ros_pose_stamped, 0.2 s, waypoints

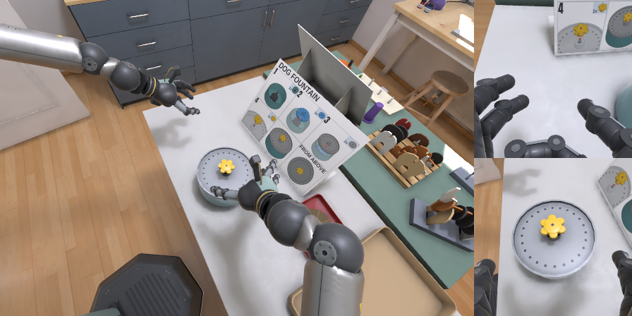R 539 18 992, 21 67 -71, 95 -30 0, 126, tips 0 -75 145, 23 103 129, 0 74 147, -23 102 129. L 618 363 950, 71 -23 -67, -31 -95 0, 54, tips 0 37 145, 23 -49 147, 0 -35 147, -23 22 97. Camera 338 -128 1522, 39 33 -86, 75 -65 9
right_pose: {position: {x: 0.5393, y: 0.0178, z: 0.9923}, orientation: {x: -0.745, y: -0.548, z: -0.307, w: 0.226}}
right_gripper: {position: 0.1261}
right_thumb: {thumb_x: 0.0000, thumb_y: -0.0750, thumb_z: 0.1448}
right_index: {index_x: 0.0230, index_y: 0.1026, index_z: 0.1290}
right_middle: {middle_x: 0.0000, middle_y: 0.0738, middle_z: 0.1467}
right_ring: {ring_x: -0.0230, ring_y: 0.1021, ring_z: 0.1295}
left_pose: {position: {x: 0.6185, y: 0.3626, z: 0.9499}, orientation: {x: 0.903, y: -0.142, z: 0.401, w: 0.063}}
left_gripper: {position: 0.0536}
left_thumb: {thumb_x: 0.0000, thumb_y: 0.0367, thumb_z: 0.1448}
left_index: {index_x: 0.0230, index_y: -0.0494, index_z: 0.1469}
left_middle: {middle_x: 0.0000, middle_y: -0.0345, middle_z: 0.1471}
left_ring: {ring_x: -0.0230, ring_y: 0.0217, ring_z: 0.0973}

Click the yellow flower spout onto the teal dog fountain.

finished: true
